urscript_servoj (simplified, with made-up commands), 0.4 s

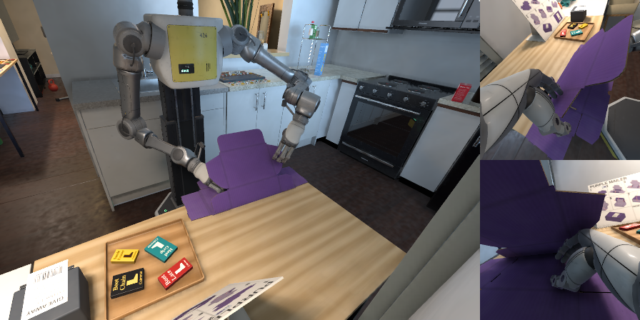R joints -13 11 -35 99 -36 -12 92, 492 -40 826, 40 70 -60, 92 -28 28, 37, tips 14 25 134, 25 78 135, 7 78 135, -11 77 132. L joints 33 54 -44 115 76 -68 13, 521 188 934, -39 -8 -92, -64 74 21, 65, tips 12 -10 134, 25 -91 135, 6 -92 135, -11 -92 131. Torso joints 830. Base. Camera 1098 -416 1397, -69 49 -53, 55 83 5
right: servoj([-0.2265, 0.1944, -0.6070, 1.7202, -0.6290, -0.2114, 1.6080])
right: rq_move(164)
right: set_thumb([0.014, 0.025, 0.134])
right: set_index([0.025, 0.078, 0.135])
right: set_middle([0.007, 0.078, 0.135])
right: set_ring([-0.011, 0.077, 0.132])
left: servoj([0.5790, 0.9367, -0.7624, 2.0101, 1.3180, -1.1853, 0.2276])
left: rq_move(95)
left: set_thumb([0.012, -0.010, 0.134])
left: set_index([0.025, -0.091, 0.135])
left: set_middle([0.006, -0.092, 0.135])
left: set_ring([-0.011, -0.092, 0.131])
set_torso([0.830])
set_base([0.000, 0.000, 0.0000])

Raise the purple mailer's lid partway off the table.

right: servoj([-0.2218, 0.2005, -0.6124, 1.7155, -0.6176, -0.2177, 1.6137])
right: rq_move(149)
right: set_thumb([0.013, 0.018, 0.134])
right: set_ring([-0.015, 0.078, 0.132])
left: servoj([0.5797, 0.9365, -0.7631, 2.0103, 1.3179, -1.1865, 0.2277])
set_base([0.000, 0.000, 0.0003])
